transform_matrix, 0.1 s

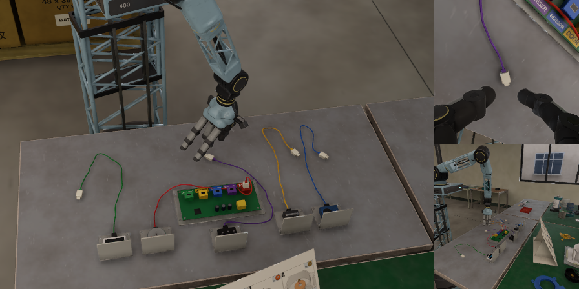R 496 121 107, -3 -13 -99, 31 -94 11, 30, tips 0 -28 176, 30 123 159, 0 25 178, -30 125 157. Camera 1680 -548 1569, -59 33 -74, 45 89 4
matrix: 0.950 0.312 -0.027 0.496 0.306 -0.943 -0.128 0.121 -0.065 0.113 -0.991 0.107; gripper: 0.030; thumb: 0.000 -0.028 0.176; index: 0.030 0.123 0.159; middle: 0.000 0.025 0.178; ring: -0.030 0.125 0.157

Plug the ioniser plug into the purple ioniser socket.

matrix: 0.861 0.498 -0.103 0.492 0.487 -0.866 -0.115 0.113 -0.146 0.049 -0.988 0.091; thumb: 0.000 -0.027 0.176; index: 0.030 0.125 0.157
